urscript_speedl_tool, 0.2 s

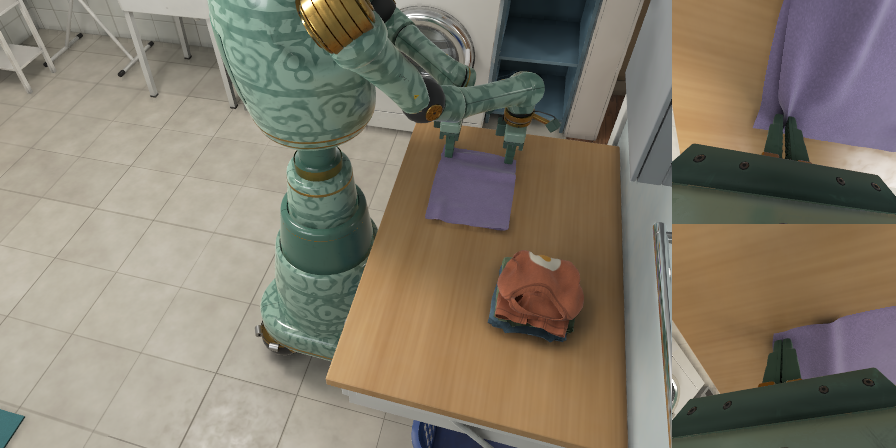R 384 976 1113, -1 100 0, -28 0 -96, 0. L 236 975 1150, -1 100 -6, -29 -7 -96, 6. Base. Camera 1790, -5 73 68, 100 6 0

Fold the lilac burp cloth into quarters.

speedl(in_tool([0.000, 0.000, 0.000, 0.00, 0.00, 0.00]), a=5) # right
rq_move(244) # right
speedl(in_tool([0.000, 0.000, -0.004, 0.00, 0.00, 0.00]), a=5) # left
rq_move(244) # left
set_base([0.000, 0.000, 0.00])
